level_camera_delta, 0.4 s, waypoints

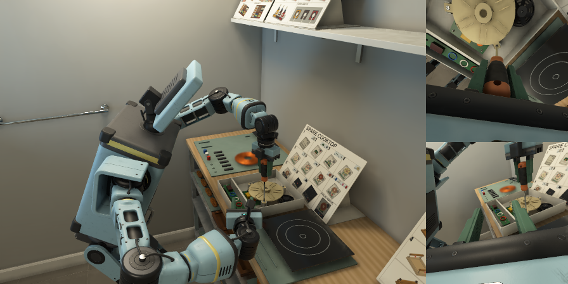R 76 650 917, 4 1 100, 100 -1 -4, 50. L 188 668 1147, 0 100 0, 66 0 -75, 32. Base. Camera 855, -2 42 91, 100 4 0

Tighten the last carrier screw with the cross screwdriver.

R500500500 L501501499501610500468 B500500500
